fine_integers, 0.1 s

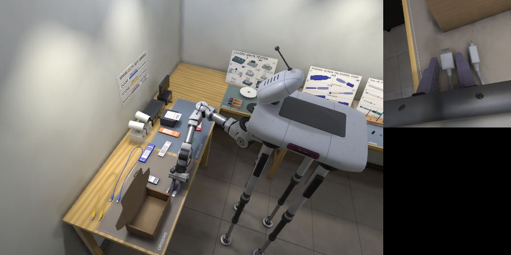R 505 391 18, -12 68 -72, 99 9 -8, 27. Base. Camera 148 1035 1276, 29 -65 -70, -89 -45 6
50459,39089,1834,-16873,-17948,-5901,2700,0,0,0

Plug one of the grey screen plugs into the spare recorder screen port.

50359,39095,1834,-16874,-17949,-5901,0,-7,19,1
